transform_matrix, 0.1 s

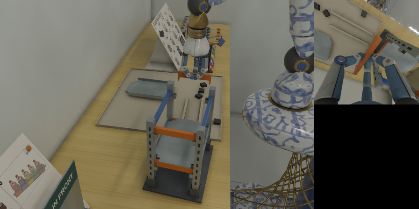R 427 114 260, 0 -4 -100, 5 100 -4, 4, tips 0 -15 146, 5 6 144, -5 6 144. Base. Camera 367 1050 749, 17 -82 -55, -98 -20 0
matrix: -0.998 0.055 0.004 0.427 0.055 0.998 -0.039 0.114 -0.006 -0.039 -0.999 0.260; gripper: 0.004; thumb: 0.000 -0.015 0.146; index: 0.005 0.006 0.144; middle: -0.005 0.006 0.144
base: 0.000 0.000 0.000

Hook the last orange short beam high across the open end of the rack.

matrix: -0.998 0.064 -0.007 0.427 0.065 0.997 -0.042 0.159 0.005 -0.042 -0.999 0.291; gripper: 0.010; thumb: 0.000 0.005 0.135; index: -0.015 -0.008 0.128; middle: 0.015 -0.008 0.128
